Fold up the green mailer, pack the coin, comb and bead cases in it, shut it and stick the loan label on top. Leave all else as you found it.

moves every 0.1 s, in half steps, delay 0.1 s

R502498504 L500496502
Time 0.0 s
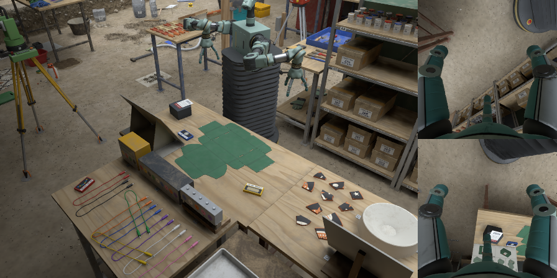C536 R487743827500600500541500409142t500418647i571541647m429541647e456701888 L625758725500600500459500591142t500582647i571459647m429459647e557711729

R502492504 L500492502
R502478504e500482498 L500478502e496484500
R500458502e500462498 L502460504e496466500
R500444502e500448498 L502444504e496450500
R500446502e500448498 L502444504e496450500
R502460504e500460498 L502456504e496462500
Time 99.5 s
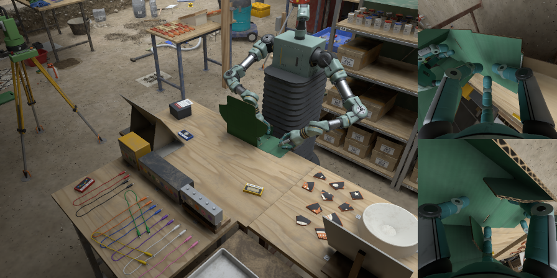C536 R568803664525594476568465436081t500457644i544523646m455526646e528744744 L596804641433569528563573472020t500518646i515491646m484491647e699759652

Rt500486504i501500501
Rt500484504i501501501 Lt500514505
Rt500482504i501502501m500498501
Rt500480504i501502500
Rt500479503
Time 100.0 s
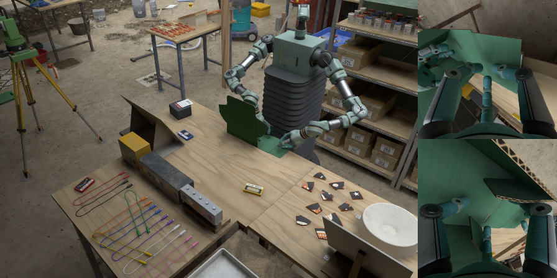C536 R568802664525594476568466436081t500456646i545525647m455525647e528744743 L596804641433569529563573472020t500518646i515491646m484491647e699759652

Rt500478502i501501499m499500500 Lt500513504
R502534502t500477501i502501499
Rt500475501 L502508504t500518504i504498500m497498500
Rt500474500i502501499m499501499 L505498512502498498500t500528502i511494500m489494500
Rt500473500 L507486519500494498500t500532502i512493500m488493500
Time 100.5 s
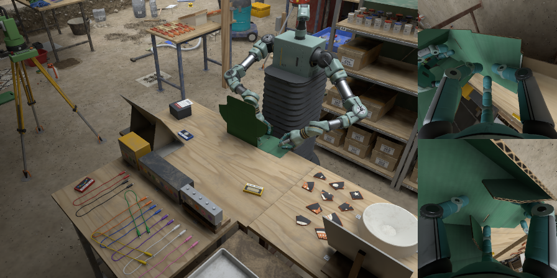C536 R568802664525594476568466436083t500454646i545526647m455525647e528744743 L596803641433569529563573472026t500520646i519489646m481489647e699759651

Ri501501500 L512478525500492498500t500532501
Rt500490501i490495499m509495499 L516476529502490498500t500527501
Rt500505500i478487496m521488496 L538474531505490508500e560482520
Rt500517498i468481491m532482491 L563472535509490517500t500514501
Rt500515498i481488495m520488495 L583474538510488525500t500506501
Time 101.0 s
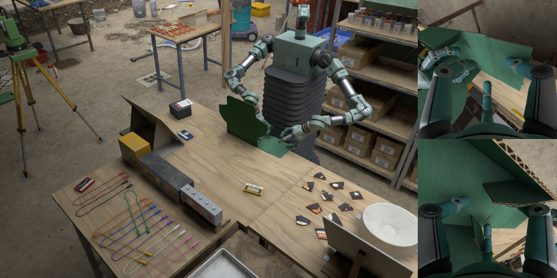C536 R567803665524594477568466435051t500461644i526516643m473516643e528744744 L601798646429566525562575477059t500548646i528484646m472484647e709755654

Rt500502501i500499501m501499501 L589478537510488529500t500499501
Rt500490504i513507505m486507505 L583504534510488531500t500490501
Rt500483505i517509505m483509505 L576536528508488529500t500485500
Rt500482506i514508503m485508503 L570564523508488529500t500486499
Rt500482505i511506501m489506501 L562578521506488530500
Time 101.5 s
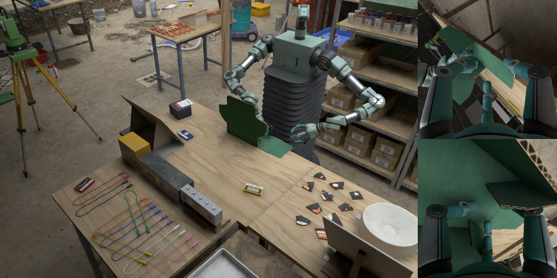C536 R567804664526593475568464437054t500470642i532519646m468519646e528746745 L618800652415548522547588488052t500537647i528484646m472484647e729753668

Rt500482505i508504501m492504501 L544590527506488532500t500495499
Rt500482504i506503500m494503500 L522596528506488530500t500498500
Rt500481504i505502500m495502500 L499572516504492522500
Rt500481505i504502500 L482538495
Rm497501500 L472508480
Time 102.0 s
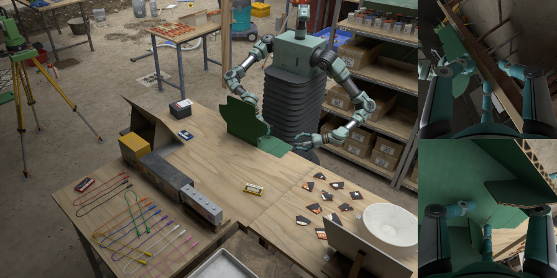C536 R568804664526593475568463437068t500468642i540524646m459524646e528746745 L622816655406530517530595494049t500532647i528484646m472484647e726773689

Ri503501500m497501500 L472500474
L472498472
L474490474500502498500
L481458481500508498500
Rt500481504 L487420491500516498500
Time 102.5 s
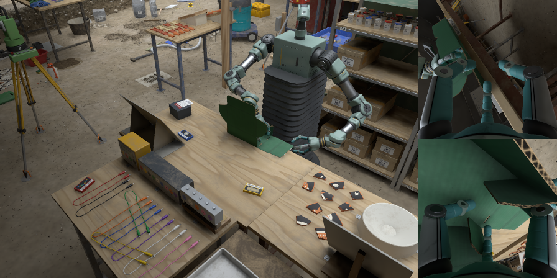C536 R568804664526593475568463437071t500468642i542525646m458525647e528746745 L617815650407531519530595494048t500532647i528484646m472484647e721774683

Ri502501500 L486392503500526498500
L479386512500534496500
L463392517498540494500
L451402514495542492500m500499500
L434424505493544490500
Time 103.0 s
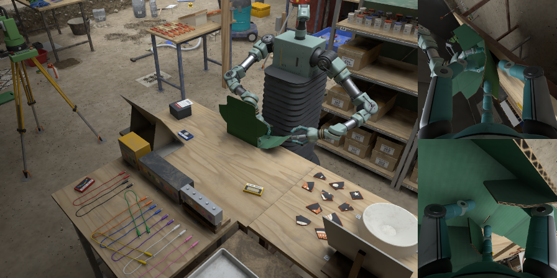C536 R568804663526593475568463437072t500467642i543525646m458525646e528746745 L612793652415534539531594486048t500532647i528484646m472485646e720762667

L419442494493544488500m500498500
L405462485491540485500
L396472482487534481500
L392478484480524477500m499498501
L393482488476516474500i497500500
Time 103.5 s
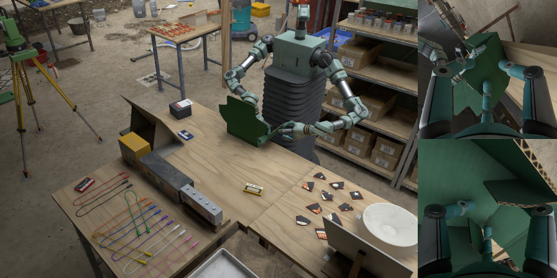C536 R568804663526593475569463437072t500467642i543526646m458525646e528746745 L594785650433546558535589470056t500532647i540481648m473484646e695759650

L400490498472508470500i486503498m499500500
L410496505470502468500i478508497m500501500
L436500505476498476500i471511496
L466502501487494489500i464514495
L503504492502494504500i460516493
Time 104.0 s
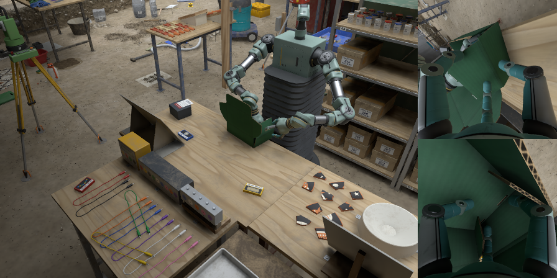C536 R567804663526593475568464436072t500465642i540526647m457525646e528745744 L579784651447566553548575454065t500532647i552476648m472484647e676754643

L533506485513494517500i456517491
L553508486520496525500i474509491
L563512481522496526500i490502496
L558526476520498523500i511494505
L554540468517500519500i519493507
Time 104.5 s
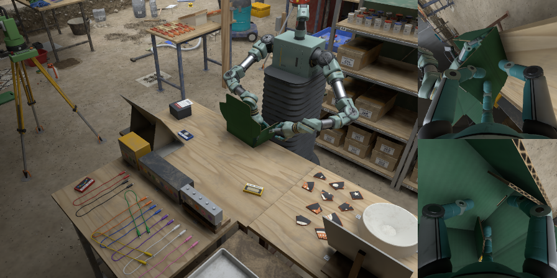C536 R567804663526593475568464436072t500465642i540526647m457525646e528745744 L588786647437551558537586465036t500532647i509491640m472485647e687758647

L549550462513500515500i518493506
L545552462511500513500i512495503
L532536473
L517518489504500504500i502499501
hold
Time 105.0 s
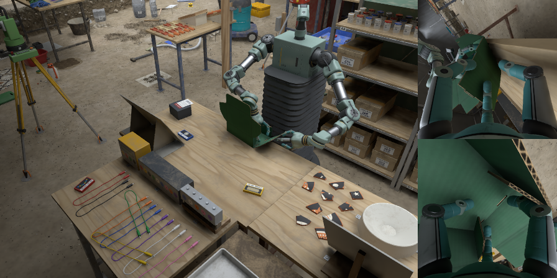C536 R567804663526593475568464436072t500465642i540526647m457525646e528745744 L596795640433541562530591472049t500532647i528484647m472484647e689762650

L500498502
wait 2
R514514503
R520508500
R524500496
R526494494
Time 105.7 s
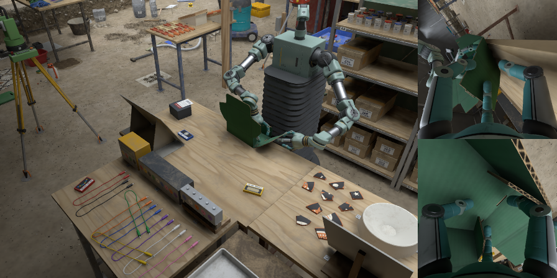C536 R567803663526593475568464436074t500462643i540525647m457525646e528745744 L596795640433541562530591472048t500532647i528484647m472484647e689762650

R525492492
R525488490
R523482490
R521470488
R510434495
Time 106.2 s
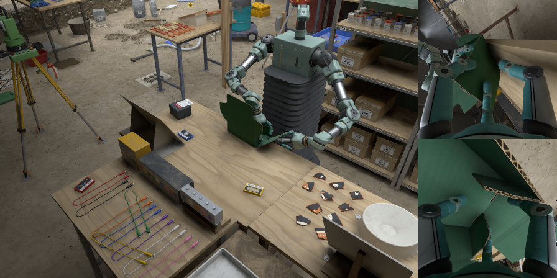C536 R572801661527593475568463437084t500449646i543525646m457525646e530743741 L596795640433541562530591472048t500532647i528484647m472484647e689762650

R495404508t500499500i502500500m498501500
R461408537496500496500
R433438567491500493500
R408480589487500485500
R403510596482500479500
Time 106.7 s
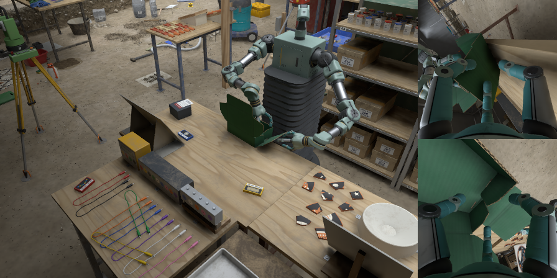C536 R566786666529591472567460438087t500448646i545525646m455526646e519736750 L597795640433541562530591472048t500532647i528484647m472484647e689762650

R410546587485500481500
R427568572487500487500
R453570548
R476554526
R489540513
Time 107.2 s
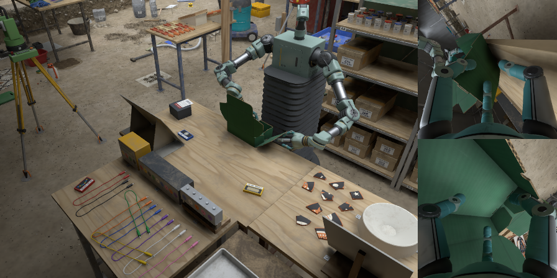C536 R550796681539585464562447442087t500448646i545525646m455526646e514748772 L596795640433541562530591472048t500532647i528484647m472484647e689762650

R493534509500500500500
R493532509
R495534510t500497501
R497532508t500493501
R500528504t500489502
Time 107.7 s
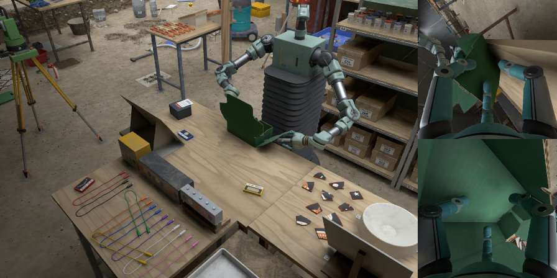C536 R548801682538585464563448442081t500458644i545525646m455526646e514749773 L597795641433541562530591472048t500532647i528484647m472484647e689762650

Rt500485503
Rt500482503
Rt500479503
Rt500477503
Rt500474502
Rt500472502
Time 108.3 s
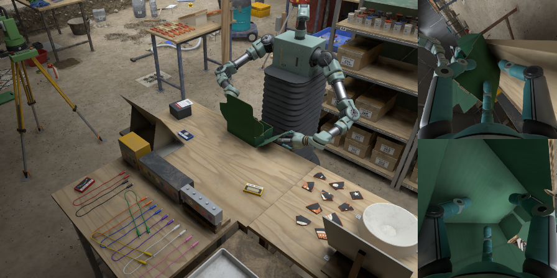C536 R548801683537586465563449441080t500459645i545525646m455526646e514749772 L597795640433541562530591472048t500532647i528484647m472484647e688762650

Rt500470501
Rt500469501
Rt500467500
Rt500466499
Rt500466499 L496498498
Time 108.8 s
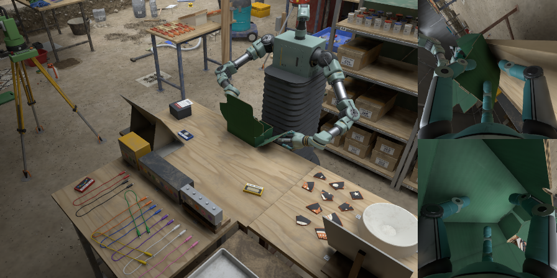C536 R548801682537586465563449441082t500456646i545525646m455526646e514749772 L597795640433541562530591472048t500532647i528484647m472484647e688762650

Rt500466498 L477498482500508500500
Rt500466498 L453496463500516500500
Rt500465498 L437484465500520500500
L433468483498516498500
L439454513494508494500
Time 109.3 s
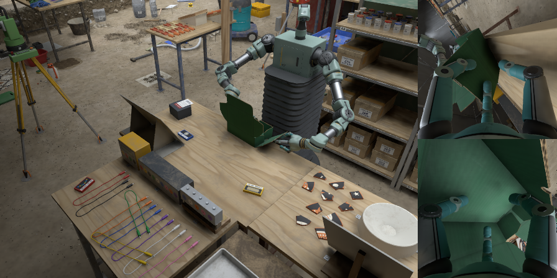C536 R549800682537586465563449441084t500454645i545525646m455526646e514749772 L590794635438540567527592470048t500532647i528484647m472484647e673759646

Rt500465498 L445446536487504489500
L449450548479500482500
L450460554472500476500
L454476552470500472500
Rt500465497 L454488550470500472500
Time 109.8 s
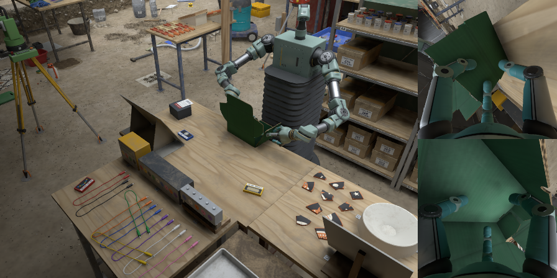C536 R549800682537586464563449442084t500453646i545525646m455526646e514749772 L579785643445555563536584459048t500532647i528485647m472484647e670755643

L459498545474500476500
L465502539477500482500
Rt500464497 L471504534481500483500i500499500
L472504530481500485500
L474506530483500483500
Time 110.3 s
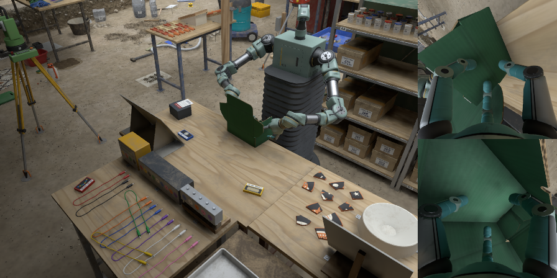C536 R549800682537586464563448442084t500453645i545525646m455526646e514749772 L572785650455573551548568445048t500532647i527485647m472484647e664751641

L474510530481500483500i501498500
L476512528476500480500m500499500
L478516526472500476500i501497500
L483518519470500474500i501496501
L487520515472500474500m499497501
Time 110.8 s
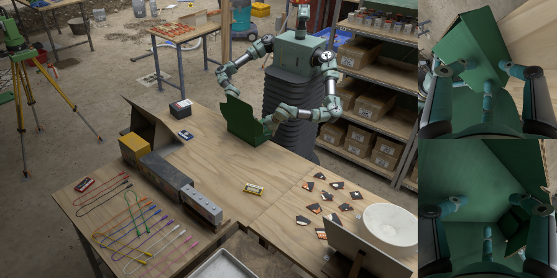C536 R549800682537586464563449442084t500453645i545525646m455526646e514749772 L568787655466586538556552435047t500532647i527485646m473486646e656747640

L491520511474500478500
Rt500464496 L493522509476500478500m499497501
L494524506478500478500m498498501
L494526504478500478500
L496528504478500478500i501501501
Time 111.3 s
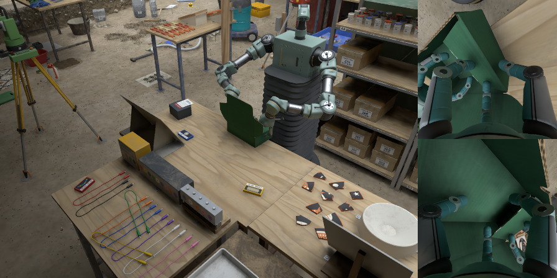C536 R549800682537586464563448442085t500452645i545525646m455526646e514749772 L567791656480595522563530428049t500532647i528482646m473482646e647743640

Rt500464497 L496530504476500480500m498501501
L496532504479500482500i501502501m498502501
L498534502481500483500i500503500
Rt500465497 L498536502485500485500m499503500
L500536500487500485500i499504500m500504500
